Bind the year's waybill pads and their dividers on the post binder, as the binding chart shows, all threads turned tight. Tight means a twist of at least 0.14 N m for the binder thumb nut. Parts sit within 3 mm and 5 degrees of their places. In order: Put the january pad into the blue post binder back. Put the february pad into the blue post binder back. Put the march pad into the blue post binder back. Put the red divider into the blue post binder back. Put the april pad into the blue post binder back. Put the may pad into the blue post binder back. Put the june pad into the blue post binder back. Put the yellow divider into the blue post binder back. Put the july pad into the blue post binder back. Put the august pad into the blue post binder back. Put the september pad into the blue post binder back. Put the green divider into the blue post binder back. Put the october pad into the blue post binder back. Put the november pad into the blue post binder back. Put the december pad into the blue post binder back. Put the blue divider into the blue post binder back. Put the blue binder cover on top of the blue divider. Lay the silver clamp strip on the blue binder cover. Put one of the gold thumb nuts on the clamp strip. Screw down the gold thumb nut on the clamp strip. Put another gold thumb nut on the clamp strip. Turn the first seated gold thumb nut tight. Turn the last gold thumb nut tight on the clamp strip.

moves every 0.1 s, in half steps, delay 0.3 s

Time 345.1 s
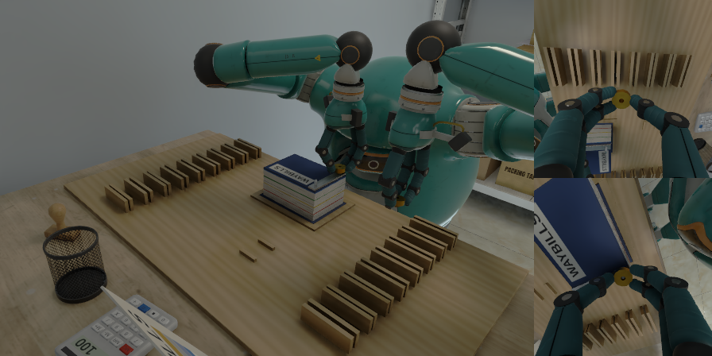C529 R544601450501600500592499539019t500480645i512517647m488516647e477557479 L559588399493600493430490429016t500517645i512483647m488484647e629552376

R502500500500554500500i500484494
R502500500500554500500
R502500500500554500500i500485494e501478510
R502500500500554500500
R502498500500554500500
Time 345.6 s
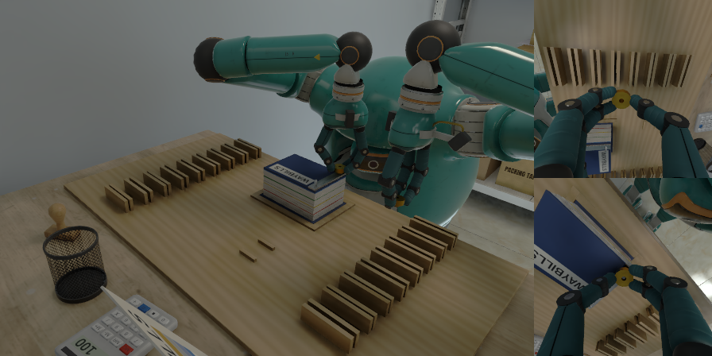C529 R544601450500600500600500495016t500483645i512516646m488515646e477553481 L558588399493600493430490429016t500517645i512483647m488484647e629552376

R502500500500554500500
R502500500500554498500
R502498500500554498500
R502500500500554500500e505476510
R502500500500552500500
